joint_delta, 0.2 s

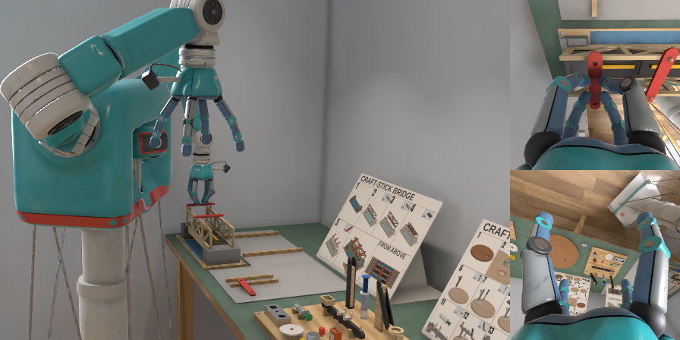R joints 67 92 -27 121 -61 114 145, 309 -371 480, 0 0 -100, 0 100 0, 126, tips 0 -73 123, 72 0 123, 0 72 123, -72 0 123. L joints -4 123 -71 112 -45 17 -54, 101 634 141, -1 -1 -100, 95 -30 0, 19, tips 0 16 123, 17 0 123, 0 -17 124, -18 0 124. Torso joints 567. Base. Camera 541 -1416 633, -12 98 -18, 99 13 2

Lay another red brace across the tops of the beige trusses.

L483491515497477492520485t500486492i480500489m500521489r521500488 B500500500
